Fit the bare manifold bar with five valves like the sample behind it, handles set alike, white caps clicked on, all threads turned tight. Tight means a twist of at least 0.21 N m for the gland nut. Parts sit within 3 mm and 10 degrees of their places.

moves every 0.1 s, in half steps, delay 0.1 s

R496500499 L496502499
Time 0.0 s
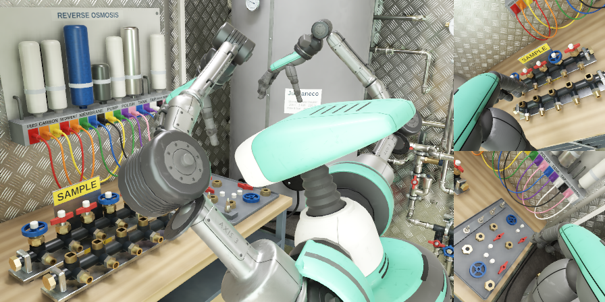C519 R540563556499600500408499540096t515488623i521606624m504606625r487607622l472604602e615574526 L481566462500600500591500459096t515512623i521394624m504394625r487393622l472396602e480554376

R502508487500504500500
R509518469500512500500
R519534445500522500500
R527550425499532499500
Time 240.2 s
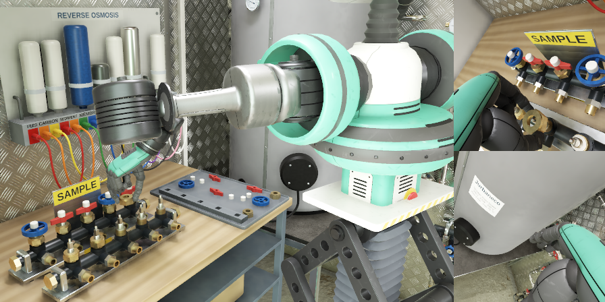C519 R612528568500600500486500599096t515488623i521606624m504606625r487607622l472604602e688515517 L439612481500600501595500531016t515475624i515433626m507455563r490458556l478458551e463540406

L494516491499496499500
hold
hold
hold
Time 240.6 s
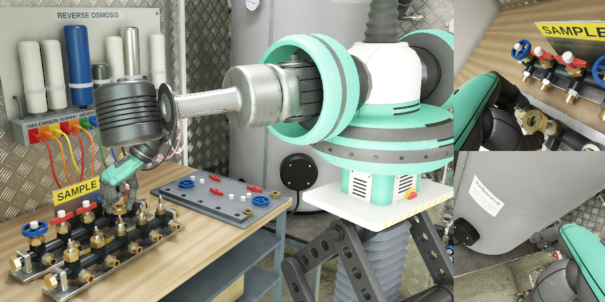C519 R612528568500600500486500599096t515488623i521606624m504606625r487607622l472604602e688515517 L437615478500600500593500536016t515475624i515433626m507455563r490458556l478458551e464540406

L499504499500500503500
L497512497
L499522499
L500528500
L500532500t503485497r500499500
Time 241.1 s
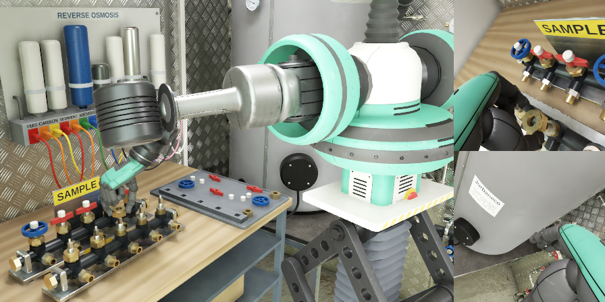C519 R612528568500600500486500599096t515488623i521606624m504606625r487607622l472604602e688515517 L437617478499600500593501536016t515475624i515433626m507455563r490458556l478458551e463541406

L500532500
L500528500
L500524500
L501522499
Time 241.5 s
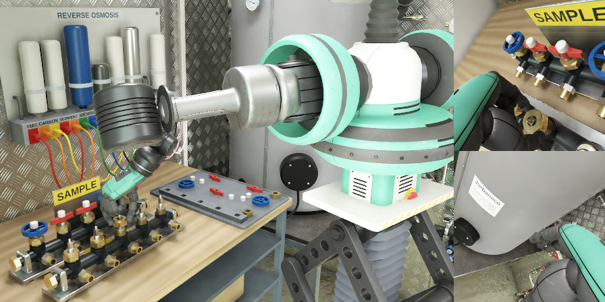C519 R612528568500600500486500599096t515488623i521606624m504606625r487607622l472604602e688515517 L437624478499600500593501536016t516475625i515434626m507455563r490457556l478458551e463543408

L501520499
L500514500
L500510500
L500508500
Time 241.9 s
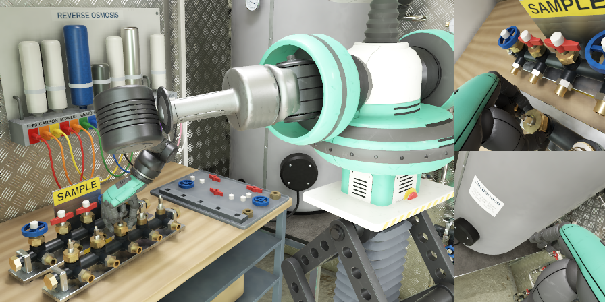C519 R612528568500600500486500599096t515488623i521606624m504606625r487607622l472604602e688515517 L437628478499600500593501536016t516475625i515434626m507455563r490457556l478458551e463544409

hold
hold
L499506499500530500500t501480494i503519494
L499504499500562500500t501479494i503520494
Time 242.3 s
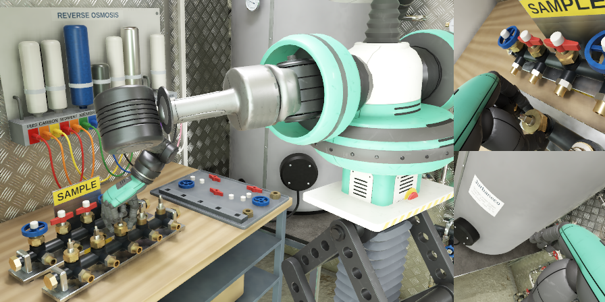C519 R612528568500600500486500599096t515488623i521606624m504606625r487607622l472604602e688515517 L437628478499600500594501535016t516475625i515434625m507455563r490457556l478458551e462544409

L499504499500592500500
L499504499499608499500
L500502500500616497500
L500504500501616499500
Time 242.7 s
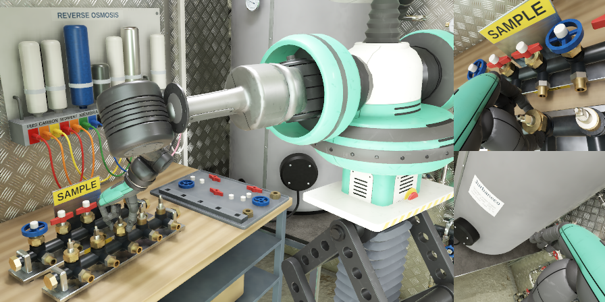C519 R612528568500600500486500599096t515488623i521606624m504606625r487607622l472604602e688515517 L437628478499600500596500471015t516475624i515434625m507455563r490457556l478458551e468540397

L500504500503602500500
L500504500503584500500
L500502500500568500500
L499502499500558500500
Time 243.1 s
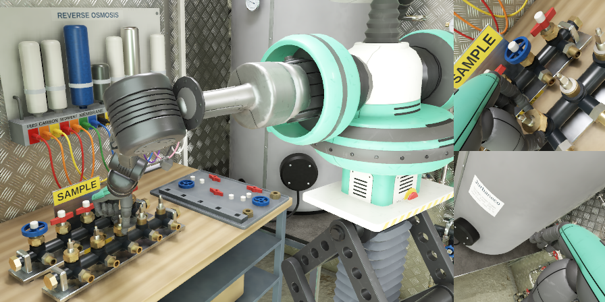C519 R612528568500600500486500599096t515488623i521606624m504606625r487607622l472604602e688515517 L437628478500600500558500418015t516475624i515434625m507455563r490457556l478458551e473536389

L499502499500554500500
L499502499501552499500
L499502499501554499500
L500502500500558500500
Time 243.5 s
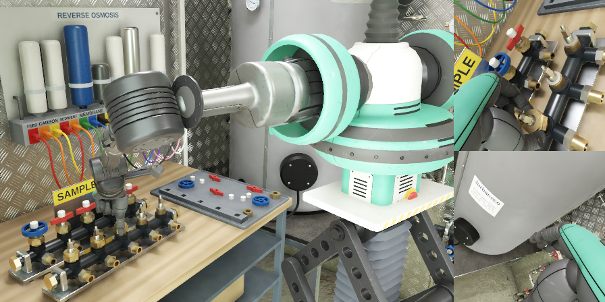C519 R612528568500600500486500599096t515488623i521606624m504606625r487607622l472604602e688515517 L437628478500600500524500403015t516474624i515434626m507455563r490457556l478458551e473536390

L500502500500566500500
L500502500500582500500
L499502501501602499500
L500502503501616499500t500480494i504521493
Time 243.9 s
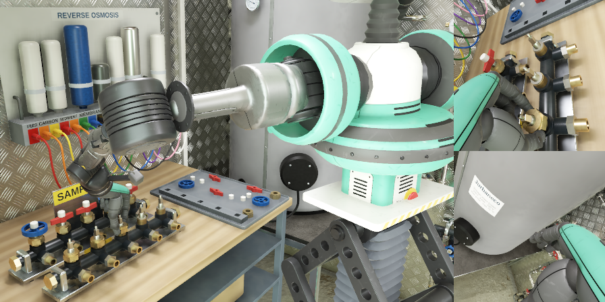C519 R612528568500600500486500599096t515488623i521606624m504606625r487607622l472604602e688515517 L437628478500600500474500403015t517474624i515433626m507455563r490457556l478458551e470539394

L501502501501620499500
L500500500500620500500
L500500500497620500500
L500500500497620500500e478520600
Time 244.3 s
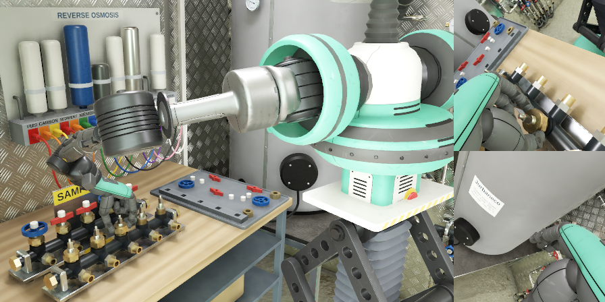C519 R612528568500600500486500599096t515488623i521606624m504606625r487607622l472604602e688515517 L437628478500600501412501453015t516474624i516433626m507455563r490457556l478458551e463545410

L500500500497618500500
L500500500500620500500e491502579
L500500500500620500500
L499500499497608500500
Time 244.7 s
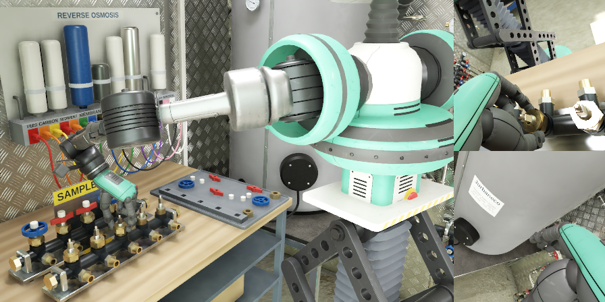C519 R612528568500600500486500599096t515488623i521606624m504606625r487607622l472604602e688515517 L437628478500600501406500533015t516474624i516433626m507455563r490457556l478458551e459548427

L499500499497590500500e498494530
L499500499499560501500
L500500500500528500500
hold
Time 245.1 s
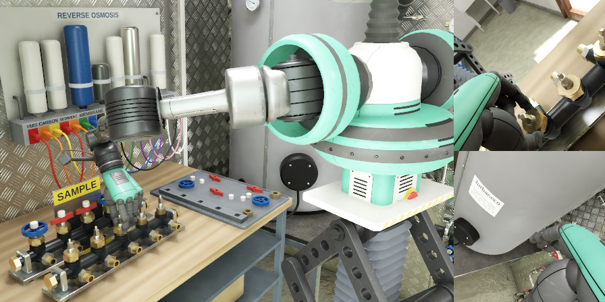C519 R612528568500600500486500599096t515488623i521606624m504606625r487607622l472604602e688515517 L437628478500600499436500577015t515474624i516434626m507455563r490457556l478458551e459547433

hold
Lt502482495i502519494
Lt501492498i501509498
Lt500501500i501500500
Lt500501500i500499500
Lt500501500i500498500
Lt500502500i500498500
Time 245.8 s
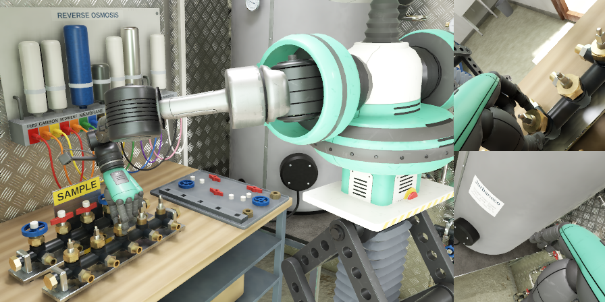C519 R612528568500600500486500599096t515488623i521606624m504606625r487607622l472604602e688515517 L437628478500600499437501577019t515476624i516431626m507455563r490457556l478458551e459547434

Lt500504500i500497500
Lt500508500i500492500m500501505r500501502l500501501
Lt500506500i499493500m500502507r500502506l501502505
Lm499502507r500502506l500501504
Lm499500506r500500502l500501502
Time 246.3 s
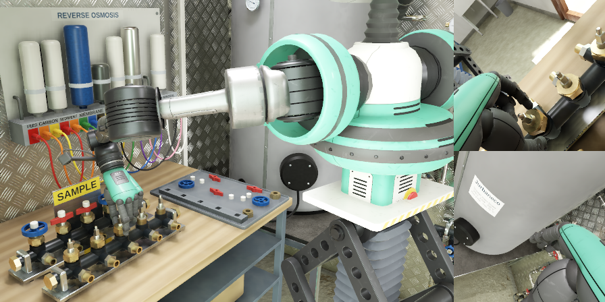C519 R612528568500600500486500599096t515488623i521606624m504606625r487607622l472604602e688515517 L437628478500600499437501577028t515483624i516424626m507456567r490459559l478460553e459547434

Lm500499505r500500502l500500502
Lr500500502
hold
Lr500500502l501500502
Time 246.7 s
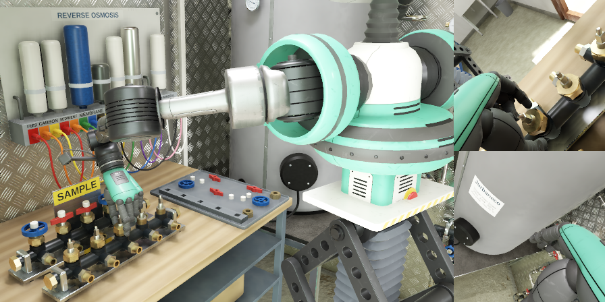C519 R612528568500600500486500599096t515488623i521606624m504606625r487607622l472604602e688515517 L437628478500600499437501577030t515484624i515423626m507456574r490459563l478460557e459547434

L500498500r500500502
Lr500500502
L500498500500478500500l500500501
L501500501501448501500
L501500501501416501500
L500500500501394501500
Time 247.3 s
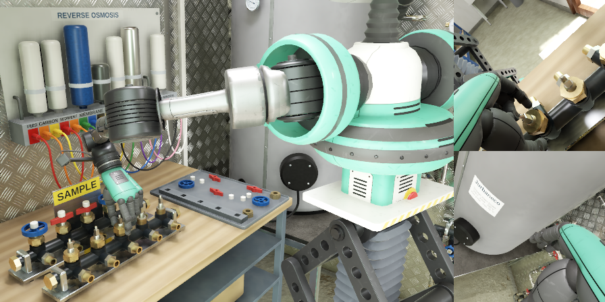C519 R612528568500600500486500599096t515488623i521606624m504606625r487607622l472604602e688515517 L437628478500600500425500566030t515484624i515423626m507456574r490459566l479460559e459548433

L500500500500382500500e503494443
L501500499501380499500
L500498500503380500500
L500498500503378500500
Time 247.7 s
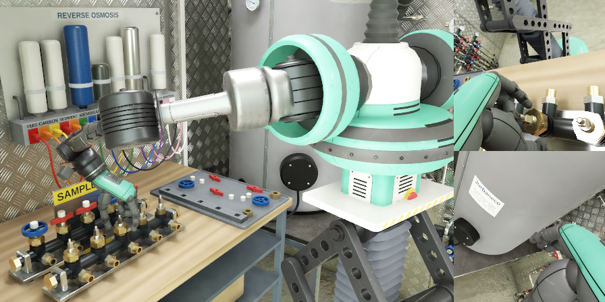C519 R612528568500600500486500599096t515488623i521606624m504606625r487607622l472604602e688515517 L437629478500600499400500495030t515484624i515423626m507456574r490459566l478460559e460547422

L500498500503378500500
L501500499501378499500
L501500499500382500500
L501500499501386501500
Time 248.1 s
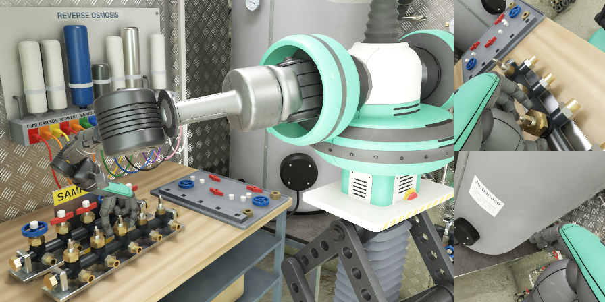C519 R612528568500600500486500599096t515488623i521606624m504606625r487607622l472604602e688515517 L437628478500600499438499421030t515484624i515423626m507456574r490459566l478460559e465543403

L501500499501400501500
L503498500501418501500
L501498501501434501500
L501500501501442501500m499501500
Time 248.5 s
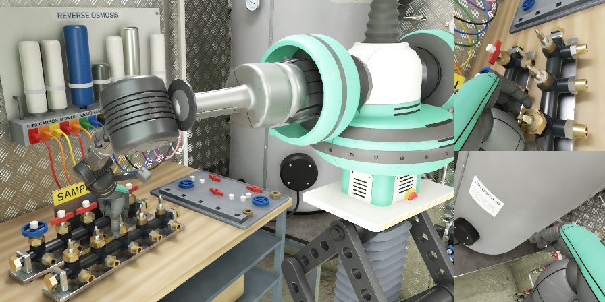C519 R612528568500600500486500599096t515488623i521606624m504606625r487607622l472604602e688515517 L437628478500600499504499400030t515484624i515423626m507456574r490459566l479460559e471537392

L501500501501446501500
L504498501501448501500
L503498500500448500500
L503500500500442500500
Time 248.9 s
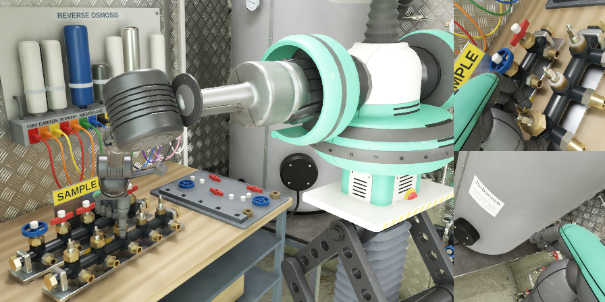C519 R612528568500600500486500599096t515488623i521606624m504606625r487607622l472604602e688515517 L437628478500600500541500409030t515484624i515423626m506457574r490459566l479460559e473535389

L501502501500432500500
L501500501500422500500m501500500
L500500500500406500500
L500500500499390501500
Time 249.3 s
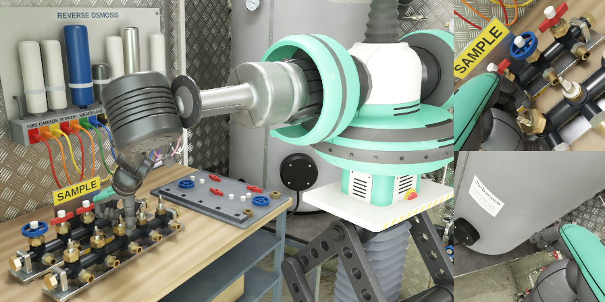C519 R612528568500600500486500599096t515488623i521606624m504606625r487607622l472604602e688515517 L437628478501600500572500431030t515484624i515423626m506457574r490459566l479460559e472536390

L500500500499380501500e458536575
L501500501497376503500
L499496501497376503500
L503500500497378500500
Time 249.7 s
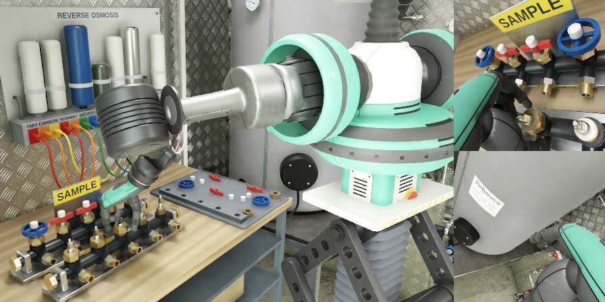C519 R612528568500600500486500599096t515488623i521606624m504606625r487607622l472604602e689515517 L437628478501600502600499500030t515484624i515423626m507456574r490459566l479460559e465543403

L503500500496378499500m499500500
L503500500497380497500e485526585
L503498500497394497500
L501496501499414499500
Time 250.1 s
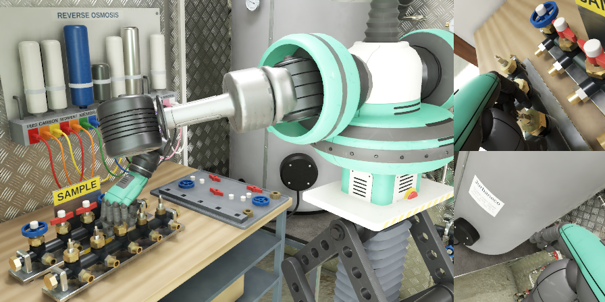C519 R612528568500600500486500599096t515488623i521606624m504606625r487607622l472604602e689515517 L437629478499600501558499582030t515484624i515423626m506456575r490459566l479460559e460549420

L504498501499450499500
L503500500499480499500
Lm500501499
hold
